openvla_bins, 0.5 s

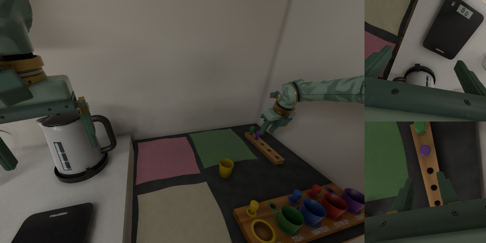R 374 41 682, -6 69 72, 97 -12 19, 40. L -226 50 273, 0 86 50, -88 24 -41, 110. Base. Head -28 30. Camera 1363, 0 -87 -50

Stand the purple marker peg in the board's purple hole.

126 117 166 129 128 128 92 128 128 128 128 128 128 255 128 128 128 128 128
